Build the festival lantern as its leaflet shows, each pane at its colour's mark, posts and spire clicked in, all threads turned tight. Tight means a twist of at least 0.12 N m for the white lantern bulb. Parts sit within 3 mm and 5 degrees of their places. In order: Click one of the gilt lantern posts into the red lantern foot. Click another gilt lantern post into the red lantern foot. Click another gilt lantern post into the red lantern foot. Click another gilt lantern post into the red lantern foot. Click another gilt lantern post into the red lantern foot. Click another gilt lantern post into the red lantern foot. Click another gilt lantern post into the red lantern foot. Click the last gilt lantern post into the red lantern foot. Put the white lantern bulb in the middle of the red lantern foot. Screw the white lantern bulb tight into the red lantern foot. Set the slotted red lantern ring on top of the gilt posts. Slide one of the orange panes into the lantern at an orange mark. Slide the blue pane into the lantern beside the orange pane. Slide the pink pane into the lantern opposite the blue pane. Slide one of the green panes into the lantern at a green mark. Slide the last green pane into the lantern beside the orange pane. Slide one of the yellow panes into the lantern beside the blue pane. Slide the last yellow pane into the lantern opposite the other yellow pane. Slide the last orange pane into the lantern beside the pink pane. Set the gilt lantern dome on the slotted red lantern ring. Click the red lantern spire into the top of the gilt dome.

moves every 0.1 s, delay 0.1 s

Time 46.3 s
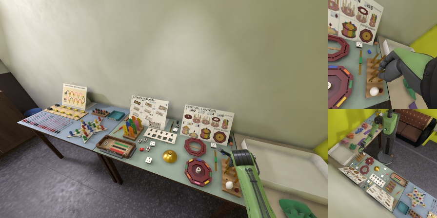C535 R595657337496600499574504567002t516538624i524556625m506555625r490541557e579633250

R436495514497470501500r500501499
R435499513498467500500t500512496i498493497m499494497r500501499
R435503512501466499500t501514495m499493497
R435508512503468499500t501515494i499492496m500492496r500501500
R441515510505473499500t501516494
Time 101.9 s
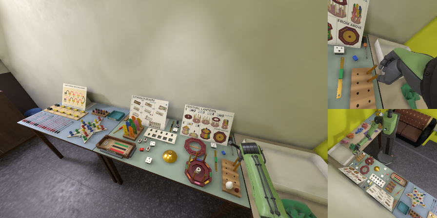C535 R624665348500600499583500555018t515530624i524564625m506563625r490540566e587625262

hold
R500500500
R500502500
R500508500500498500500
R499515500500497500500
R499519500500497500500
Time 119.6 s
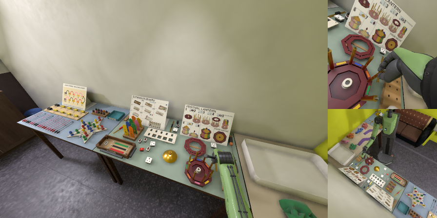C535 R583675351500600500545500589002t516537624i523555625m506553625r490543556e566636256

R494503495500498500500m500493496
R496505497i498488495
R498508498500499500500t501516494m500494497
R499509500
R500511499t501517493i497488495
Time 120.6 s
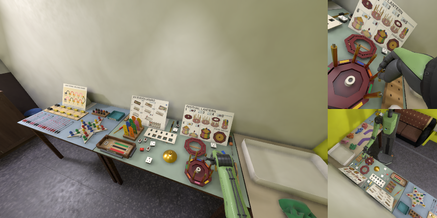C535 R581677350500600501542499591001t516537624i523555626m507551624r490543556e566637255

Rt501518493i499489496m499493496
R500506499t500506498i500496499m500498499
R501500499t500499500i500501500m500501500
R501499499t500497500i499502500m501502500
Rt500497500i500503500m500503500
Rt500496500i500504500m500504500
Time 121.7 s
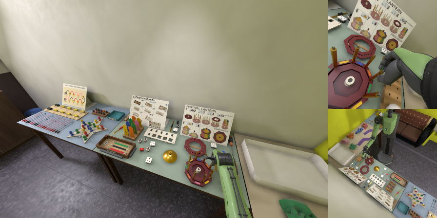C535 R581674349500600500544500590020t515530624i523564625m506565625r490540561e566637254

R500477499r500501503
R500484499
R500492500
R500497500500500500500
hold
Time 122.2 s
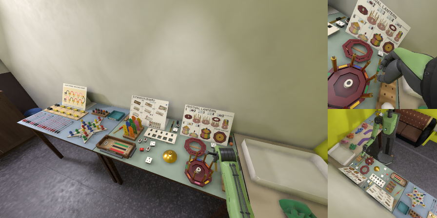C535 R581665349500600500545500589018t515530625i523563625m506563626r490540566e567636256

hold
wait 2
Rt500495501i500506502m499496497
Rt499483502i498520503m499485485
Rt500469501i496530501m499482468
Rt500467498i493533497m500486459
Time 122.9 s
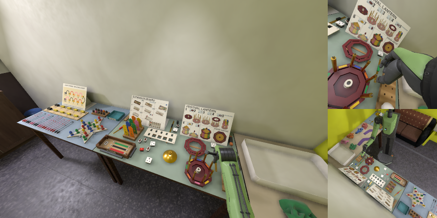C535 R581665349500600500545500589029t514520626i523577628m506553616r490540566e567636256

Rt501473496i495523495m500494469
Ri496512497m501499485
Rm501499494
Rm501501495
Rt500507501i499497501
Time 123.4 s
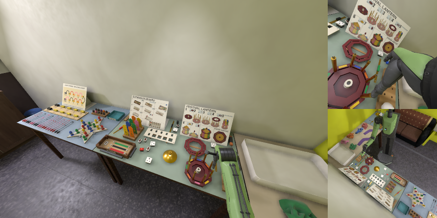C535 R581665349500600500545500589071t515488623i516605624m506543577r490540566e567636256

R506497496501503500500t499516501i499488501m500501498
R514494490502507500500t500515501i500484501
R523496478501515502500t500512500i500487500
R529502467499521504500t500512500i500488500
R530511460498522503500t500506500i500496500
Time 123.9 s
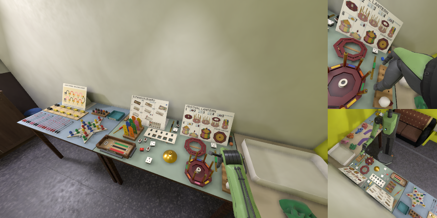C535 R588663343499600501558500582046t515505624i515588625m506544574r490540566e572636252

R528519459497518501500t501513500i501488500m500500498r500500498
R523523463498511499500t499500500i500499500m500499500r500499500
R518522469500505498500t500509499i500490499m500500499r500500499
R513517477500501497500t499498500i499501500m500500501r500500501
R508512485500499498500
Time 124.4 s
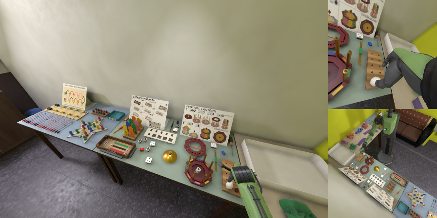C535 R600673325498600500575501567029t515517624i515577625m506543573r490540565e582634236

R504506493t500496500
hold
hold
R500500500
R500501500
R500509500500498500500
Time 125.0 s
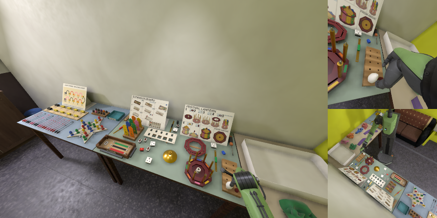C535 R602675322500600500574500567033t515513624i515580625m506544574r490540566e584634231

R500517500500496500500t500501500i500499500
R500523500500495500500
R500523500500495500500
R499521499500495500500t501506500i501495500m500500499r500500499
R499517499501496500500t500503500i500496500m500500501r500500501
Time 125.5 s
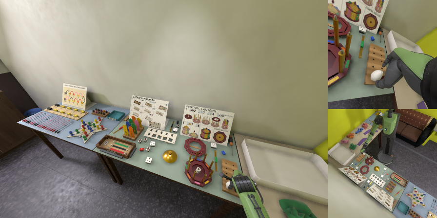C535 R602685322500600500569500572032t515514624i515579625m506544574r490540566e582635230

R500511500t500505500i500495500r500500501
R500505500500499500500t500504500i500495500m500500501r500500501
Ri500495500
Rt500503500i500495500r500500499
Rt500504500i500495500
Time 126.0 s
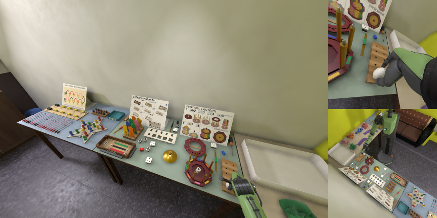C535 R602689322500600500567500574022t515521624i515571626m506544575r490540567e580635229

Ri500495500
Rt500504500i500494500
Rt500502500i500496499
Rt500508498i501491497m500500497r500500498
R500500500t501514497i502487496r500500497
Rt501515496i502487496m500500497r500500497
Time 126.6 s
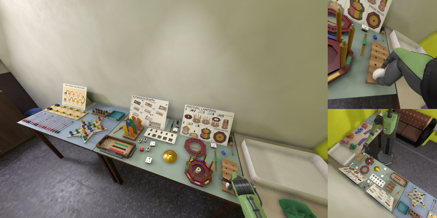C535 R602689322500600500567500574018t515523625i515567625m506544574r490540565e580635229

Rt501515496i502486496m500500497r500500497
R500499500t501515497m500500497r500500497
R500491500500502500500t501514497m500500497r500500497
R500481501500504500500m500500497r500500497
R500466501500507500500
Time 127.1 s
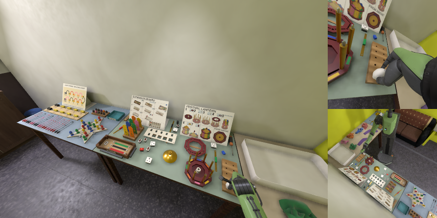C535 R602687322500600500568500574016t515524624i515566625m507544569r490540560e581635229

R499453502500510500500m500500497r500501497
R491444507500508500500
R482444514500503501500m500500497
R471448520499495501500m500501498r500501499
R463454524499488501500
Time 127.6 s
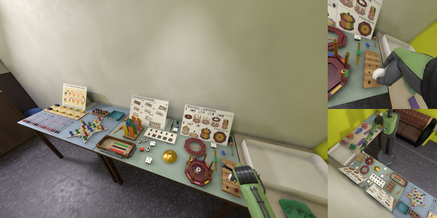C535 R598664325500600501575500566016t515524624i515566625m507544565r490541557e583633236

R455463527499481501500
R451473530499476501500
R447487533499472500500
R447502535500471499500
R455521530501475499500
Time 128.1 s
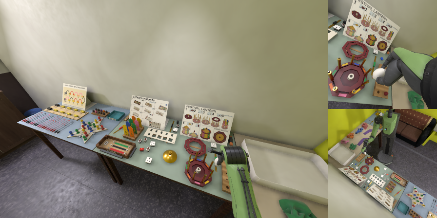C535 R576647338499600499549502587017t515524624i515566625m507545563r490542556e568636254

R468536523502482499500
R482548511501490500500
R493552503501496500500
R499545498501499500500
R500535497
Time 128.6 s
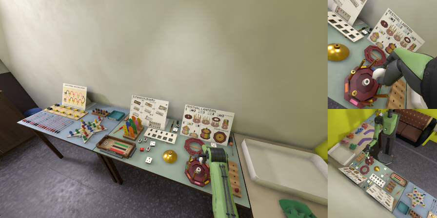C535 R562665348500600499522501597017t515524624i515566625m507545563r490542556e554639255

R499524498500500500500
R499517498500500500500
R500508499
hold
R501500500
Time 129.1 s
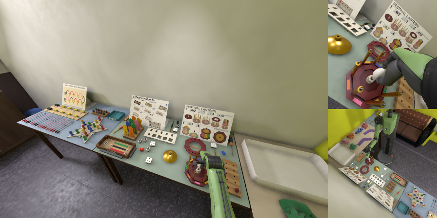C535 R562677347500600500522500598017t515524624i515566625m507545563r490542556e553640251

hold
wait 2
R500503499
R500506498
R501507498
R501506500
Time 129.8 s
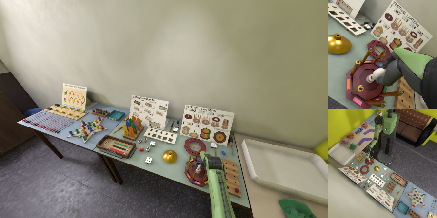C535 R562678347500600500522500598017t515524624i515566625m507545563r490542556e553640251

R501505501
R501505502
R502506502
R502506502500501500500
R502507501
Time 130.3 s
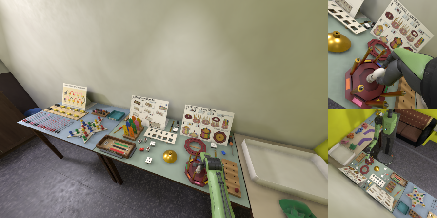C535 R563681348500600500522500598017t515524624i515566625m507545563r490542556e554640251

hold
hold
hold
R497501500501499500500t501519495i503482495m500500499r500501500
R495503501500498500500t501520494i503481494
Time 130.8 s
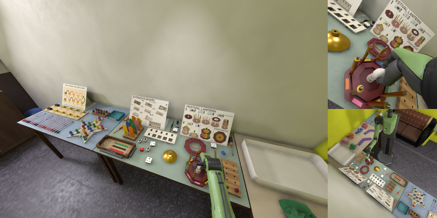C535 R563683348500600500523500597016t515524624i515566625m507545563r490542556e554640251

R496504500
R498502500
hold
hold
Rt502516496i503484496m500500501
Rt500501499i500499499m500500502r500500502
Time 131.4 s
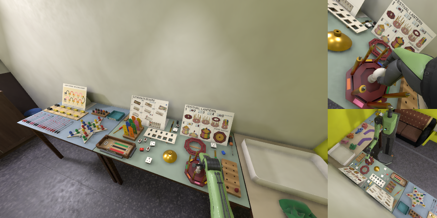C535 R562683348500600500521500598015t514526624i515567625m507545563r490543556e553640251

Rt500495500i501505500m500500503r500499502
Rt495496500i504503500r500499503
Rt489499500i511500500m500500502
R500500500t484505500i515494500m500500502r500500502
Rt485509500i514492500
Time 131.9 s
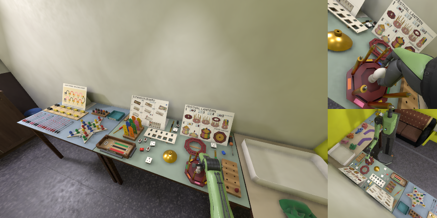C535 R562684348500600500521500598021t509522624i520571626m507545566r490542559e553640251

Rt494510500i506491499m500500502r500500501
Rt505513500i497487498r500500501
Rt513516498i491483495
Rt516511499r500500501
Ri492487495
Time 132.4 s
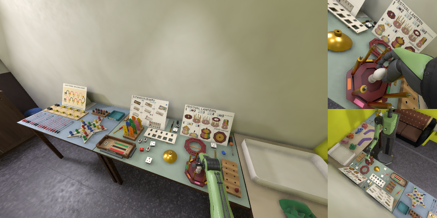C535 R562683348500600500521500598005t498533624i531560625m507545568r490542561e553640251

hold
Rt515512497i492486494m500500501
Rt515514496i492486494
Rt516515495i492485493
Rt515516495i493484494r500500501
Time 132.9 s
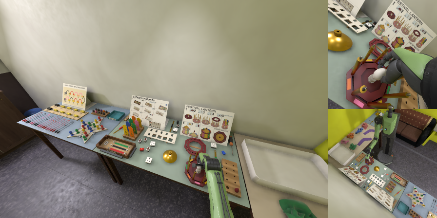C535 R562683348500600500521500598010t503529624i526564626m507545569r490542561e553640251

Rt514518494i494483494
Rt512519494
Rt505500499i496500499
Rt502498499i499502499
Rt500496500i500504500
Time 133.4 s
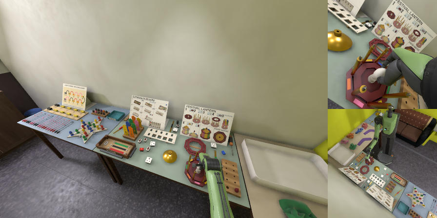C535 R562684348500600500521500598016t514525624i515568626m507545569r490542562e553640251

Rt498497500i502502500
Rt492499500i508500500
Rt486504500i514496500
Rt483508500i515492500
Rt490509500i510491500
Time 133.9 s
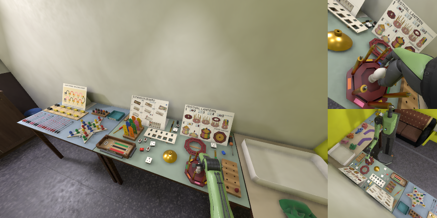C535 R562684348500600500521501598020t506522624i523570626m507545569r490542562e553640251

Rt500512499i500489498
Rt510516498i493485496
Rt513517497i490483494
Rt515511500i492486496
Rt515510499
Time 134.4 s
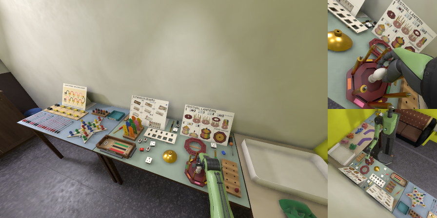C535 R562684348500600500521500598004t498533624i530561625m507545569r490542562e553640251

Rt516511498i493486495
Rt516512497i492486494
Rt515514495i491485493
Rt515516494
Rt514517494i494483493
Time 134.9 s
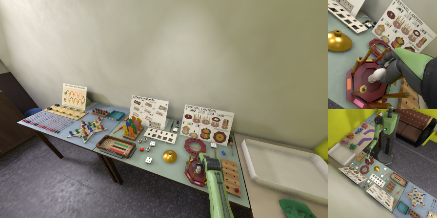C535 R562683348500600500521500598012t505528624i525564626m507545569r490542562e553640251

Rt513519494i496482494
hold
Rt502499500i497501500
Rt500496499i499504499
Rt498496499i500504499
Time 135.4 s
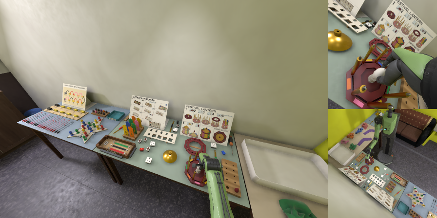C535 R562684348500600500521500598016t515525624i515568626m507545569r490542562e553640251

R500501500t494498500i506502500
Rt487502500i512498500
Rt484507500i516493500
Rt486509500i513491500
Rt496510500i504490500
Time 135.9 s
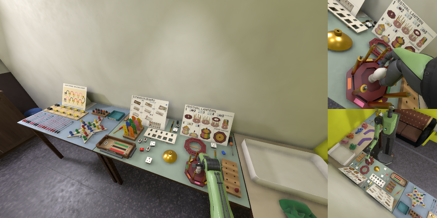C535 R562684348500600499521501598018t502524624i527569625m507545569r490542562e553640251

Rt507514499i495486497
Rt514517498i491483495
Rt516511499i492486495
Ri492486495
Rt515511498i491486494
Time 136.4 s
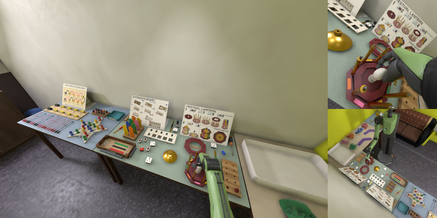C535 R562684348500600500521500598004t499533624i531560626m507545569r490542562e553640251

Rt515512497i491486494
Rt515514496i491486494
Rt515515495
Rt515517494i494483493
Ri495482494
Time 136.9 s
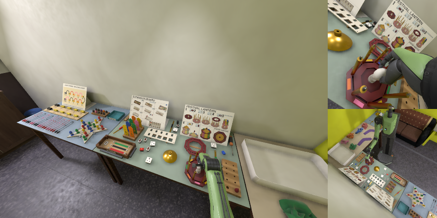C535 R562684348500600500521500598013t506527624i523566626m507545569r490542562e553640251

Rt512519494
Rt503500499i496500499
Rt501498499i499503499
Rt499496499i500504499
Rt497497500i504502500
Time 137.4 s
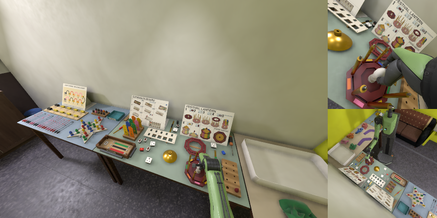C535 R562684348500600500521500598018t514524624i514569625m507545569r490542562e553640251

R500500500t490500500i510499500
Rt485505500i515495500
Rt484509500i514492500
Rt492510500i508491500
Rt503512500i499488499
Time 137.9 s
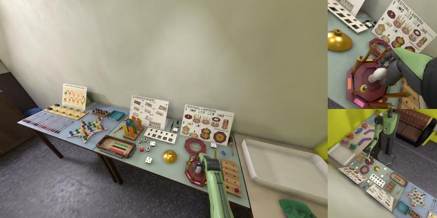C535 R562684348500600500521501598015t499526624i530567625m507545569r490542562e553640251

Rt511516499i492484496
Rt513516497i490483494
Rt515511499i492486495
Ri492487495
Rt516511498
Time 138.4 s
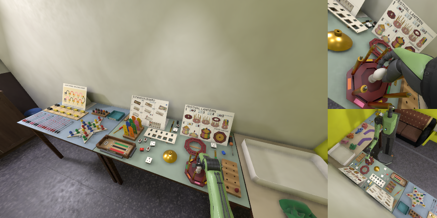C535 R562684348500600500521500598005t499533624i530561626m507545569r490542562e553640251

Rt516513497i492486494
Rt516515495i492485493
Rt515516494i492484493
Rt514517494
Rt512519494i496482494
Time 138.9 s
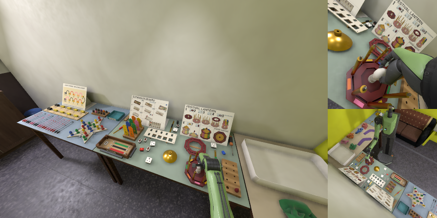C535 R562684348500600500521500598014t508527624i521566626m507545569r490542562e553640251

hold
Rt502499499i498501499
Rt499496499i500504500
Rt498496499i502504500
R500500500t492498500i507501500
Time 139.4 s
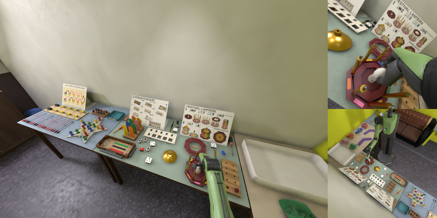C535 R562684348500600500521500598019t514524624i514570625m507545569r490542562e553640251

Rt486503500i513497500
Rt484508500i516492500
Rt488510500i511491500
Rt498511500i502489499
Rt509515499i494486496
